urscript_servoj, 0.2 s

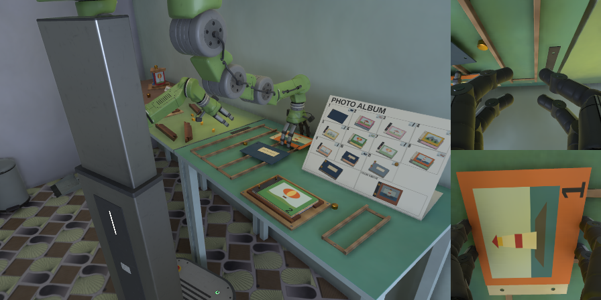R joints 7 32 23 31 147 104 -23, 630 -268 18, 0 0 -100, -96 29 0, 121, tips 18 -69 147, 18 68 148, -18 68 147, -18 -69 147. L joints -23 -20 23 111 157 82 63, 497 20 111, 63 -27 -73, 43 90 3, 29, tips 18 22 147, 18 -23 147, -18 -23 147, -18 23 147. Torso joints 789. Base. Camera -554 -722 611, 72 52 -46, 56 -83 -5
servoj([0.1267, 0.5671, 0.3970, 0.5420, 2.5719, 1.8134, -0.4009]) # right
rq_move(9) # right
set_thumb([0.018, -0.069, 0.147]) # right
set_index([0.018, 0.068, 0.148]) # right
set_middle([-0.018, 0.068, 0.147]) # right
set_ring([-0.018, -0.069, 0.147]) # right
servoj([-0.4016, -0.3572, 0.3940, 1.9298, 2.7326, 1.4356, 1.1064]) # left
rq_move(196) # left
set_thumb([0.018, 0.022, 0.147]) # left
set_index([0.018, -0.023, 0.147]) # left
set_middle([-0.018, -0.023, 0.147]) # left
set_ring([-0.018, 0.023, 0.147]) # left
set_torso([0.789])
set_base([0.000, 0.000, 0.0000])

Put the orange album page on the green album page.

rq_move(42) # right
set_thumb([0.018, -0.057, 0.150]) # right
set_index([0.018, 0.050, 0.152]) # right
set_middle([-0.018, 0.051, 0.151]) # right
set_ring([-0.018, -0.050, 0.151]) # right
rq_move(194) # left
set_thumb([0.018, 0.023, 0.147]) # left
set_middle([-0.018, -0.024, 0.147]) # left
set_base([0.000, 0.000, 0.0001])
